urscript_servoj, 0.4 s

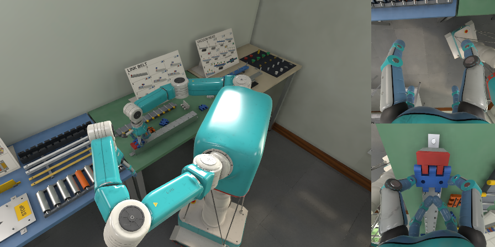R joints 88 5 -71 58 83 -97 138, 463 43 69, -6 -12 -99, 36 -93 9, 38, tips 0 -46 123, 41 0 122, 0 6 113, -7 0 113. L joints 92 92 -70 118 -68 95 -27, 369 363 251, 0 0 -100, 27 -96 0, 126, tips 0 73 123, 73 0 123, 0 -73 123, -73 0 123. Torso joints 443. Base. Camera -35 682 951, 26 -67 -70, -92 -39 2
servoj([1.5321, 0.0854, -1.2373, 1.0061, 1.4534, -1.6871, 2.4052]) # right
rq_move(177) # right
set_thumb([0.000, -0.046, 0.123]) # right
set_index([0.041, 0.000, 0.122]) # right
set_middle([0.000, 0.006, 0.113]) # right
set_ring([-0.007, 0.000, 0.113]) # right
servoj([1.5985, 1.6132, -1.2194, 2.0615, -1.1879, 1.6662, -0.4682]) # left
rq_move(0) # left
set_thumb([0.000, 0.073, 0.123]) # left
set_index([0.073, 0.000, 0.123]) # left
set_middle([0.000, -0.073, 0.123]) # left
set_ring([-0.073, 0.000, 0.123]) # left
set_torso([0.443])
set_base([0.000, 0.000, 0.0000])

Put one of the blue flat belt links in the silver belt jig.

servoj([1.5277, 0.0816, -1.2398, 1.0022, 1.4495, -1.6826, 2.4039]) # right
rq_move(208) # right
set_thumb([0.000, -0.023, 0.117]) # right
set_index([0.010, 0.000, 0.112]) # right
set_middle([0.000, 0.001, 0.110]) # right
set_ring([-0.002, 0.000, 0.110]) # right
servoj([1.5981, 1.6133, -1.2196, 2.0608, -1.1882, 1.6660, -0.4690]) # left
set_base([0.000, 0.000, -0.0004])
